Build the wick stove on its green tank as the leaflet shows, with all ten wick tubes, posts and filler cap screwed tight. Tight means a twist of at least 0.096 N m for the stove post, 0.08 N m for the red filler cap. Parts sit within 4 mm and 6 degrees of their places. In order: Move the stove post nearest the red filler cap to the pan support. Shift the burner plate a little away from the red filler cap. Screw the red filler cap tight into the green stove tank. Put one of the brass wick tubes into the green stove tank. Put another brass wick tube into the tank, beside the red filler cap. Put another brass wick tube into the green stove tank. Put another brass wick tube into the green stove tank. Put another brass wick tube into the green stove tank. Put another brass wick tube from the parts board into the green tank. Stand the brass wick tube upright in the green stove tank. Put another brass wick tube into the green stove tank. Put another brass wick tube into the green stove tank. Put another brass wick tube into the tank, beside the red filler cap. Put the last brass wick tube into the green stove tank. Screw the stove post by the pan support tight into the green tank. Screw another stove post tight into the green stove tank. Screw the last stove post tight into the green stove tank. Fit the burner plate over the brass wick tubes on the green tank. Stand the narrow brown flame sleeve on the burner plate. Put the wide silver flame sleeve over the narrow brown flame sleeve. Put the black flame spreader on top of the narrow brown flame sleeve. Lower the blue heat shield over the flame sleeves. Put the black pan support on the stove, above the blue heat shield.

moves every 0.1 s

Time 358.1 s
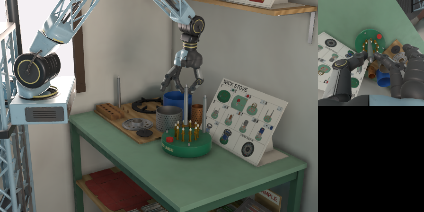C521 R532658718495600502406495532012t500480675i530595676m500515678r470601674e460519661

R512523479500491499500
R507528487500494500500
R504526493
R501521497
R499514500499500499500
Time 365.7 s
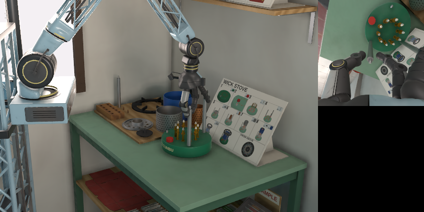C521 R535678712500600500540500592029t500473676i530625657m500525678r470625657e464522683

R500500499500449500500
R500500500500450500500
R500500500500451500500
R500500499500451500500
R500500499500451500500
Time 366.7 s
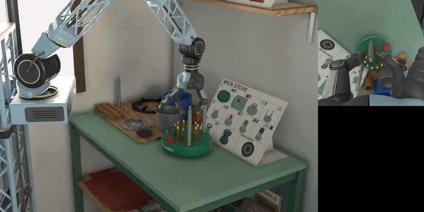C521 R535678712500600500400500509029t500473676i530625657m500525678r470625657e471528658

R500500500500451500500t500504500m500495500
R500500500500461500500t500504500m500495500
R500500500501480500500t500504500m500495500
Rt500504500m500496500
Rt500504501m500497500
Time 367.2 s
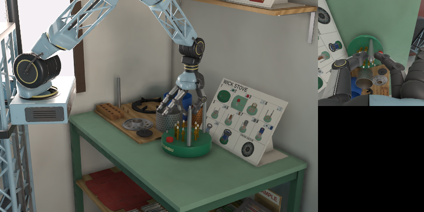C521 R535678712500600500407500464016t500479676i530625657m500519678r470625657e473532650

Rt500501499i500499501m500496498r500499501
Rt500504498i500496504m500490496r500494505
Rt500507497i500493506m500486494r500493506
R500500499500510500500t500507497i500492507r500492506
R500500499500529500500t500508497i500492506m500486495r500492506
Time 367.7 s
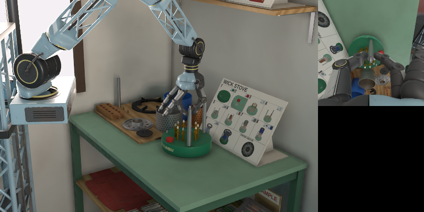C521 R535678711500600501403500476013t500480675i530618663m500516677r470617663e473532651

R500499500500544500500i500492506r500492506
R500499500500549500500i500492506r500492505
R500499499500550500500i500492505m500487495r500492505
R500499499500549501500r500492505
R500499500500549501500i500497502r500492505
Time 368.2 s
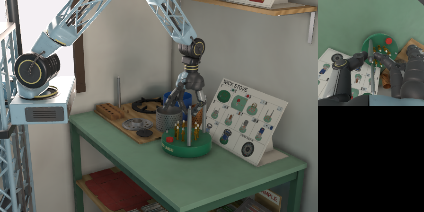C521 R535678712500600501422499562013t500480675i530606671m500516677r470605671e469526663

R499499500500549500500i500495503r500492504
R499499500499549500500r500493504
R499499500499549500500i500498501r500494503
R499499499500549500500i500499500
R499499499500550500500
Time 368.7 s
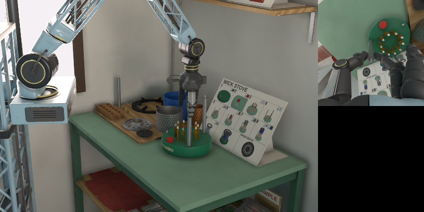C521 R535678711500600500504500600013t500480675i530602673m500516678r470595676e466523675

R499499500500551501500i500498501
R499499500500551501500i500496502
R498499500500551500500
R498499501500551500500
R498499501500551500500
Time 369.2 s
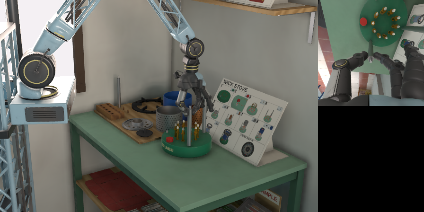C521 R535678711500600501585500552013t500480675i530598675m500516678r470595676e462521687

R499499501500551501500i500498501
R499499501500551501500
R499499501500552500500
R499499501499552500500e493501528
R499499502500551501500
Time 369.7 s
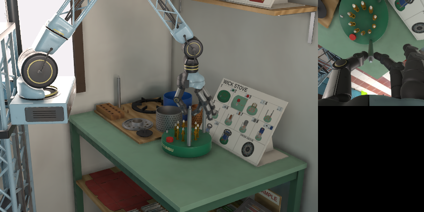C521 R535678711500600500591500458013t500480675i530597676m500516678r470595676e459521700

R499500502500550500500
R499499501500550500500
R499499502500549500500
R500500501500549501500
R500499501500549501500
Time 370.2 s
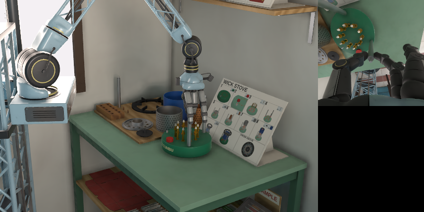C521 R535678711500600501519501402013t500480675i530596676m500517678r470595676e456523712

R500500501500549500500
R500500501499549500500t500505498m500492497
R500499501499549500500t500501500m500498500
R500500501500544500500t500499500m500501500
R500500500500526500500
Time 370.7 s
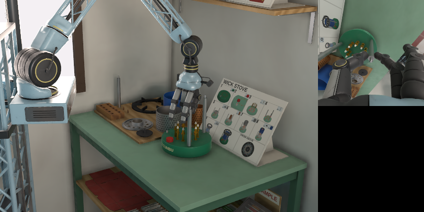C521 R535678711500600500438500422016t500480675i530596676m500519678r470595676e453527724

R500500500500504500500t500498500m500500499
R500500500500478500500
R499500499500459500500t500496500m500503499
R500500499500451500500t500495500i500513493m500506499r500513493
R500500500500450500500i500520488m500506500r500519489
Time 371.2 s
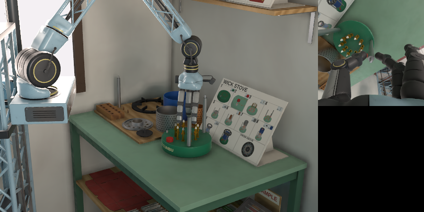C521 R535678711500600500491500400024t500475675i530603673m500523677r470602673e455525718

R500499500500450500500t500497501i500520487m500504501r500523486
R500499500500451500500i500515489m500501501r500516489
R499500500500451500500i500509492r500511492
R500500500501451500500i500506495
R500499499501451500500r500503497
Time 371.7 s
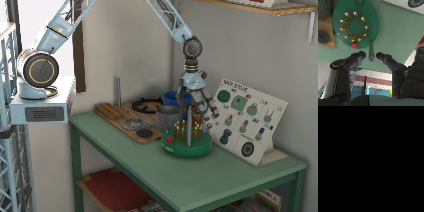C521 R535678712500600500575500434029t500473676i530624658m500525678r470622659e458522706

R500499499500450500500i500502498
R499500500500449500500r500503497
R500500500500449500500i500501499r500504496
R500500499500449500500i500504496e505499481
R500500499500449500500
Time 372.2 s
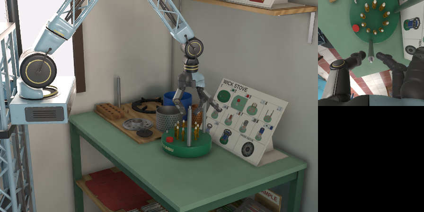C521 R535678711500600500597500525029t500473676i530622659m500525678r470622660e461521694

R500500501500449500500i500503497r500503497
R500500500500449500500i500504497
R500500499500449500500
R500500499500449501500i500502498
R500500500500449501500r500503497
